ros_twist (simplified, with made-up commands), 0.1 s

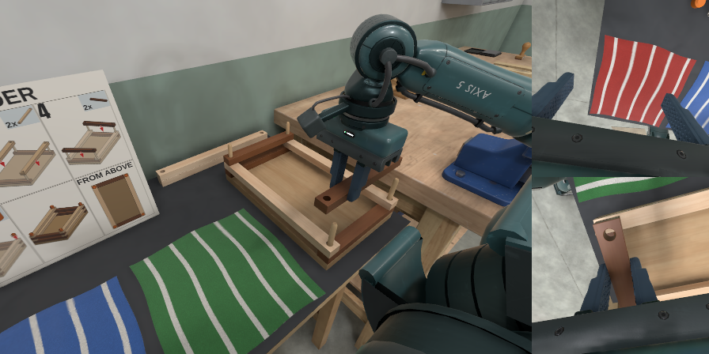R 269 -359 150, 1 1 -100, 100 -2 1, 25. L 437 465 211, 0 0 -100, 0 -100 0, 110. Base. Head -39 38. Camera 96 -54 425, 61 -50 -61, -63 -78 0

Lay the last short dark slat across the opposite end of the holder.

right_twist: {linear: {x: -0.061, y: -0.003, z: -0.054}, angular: {x: 0.00, y: 0.00, z: 0.00}}
right_gripper: {position: 0.017}
left_twist: {linear: {x: 0.000, y: 0.000, z: 0.000}, angular: {x: 0.00, y: 0.00, z: 0.00}}
left_gripper: {position: 0.110}
cmd_vel: {linear: {x: 0.000, y: 0.000}, angular: {z: 0.00}}
head: {pan: 0.00, tilt: 0.00}
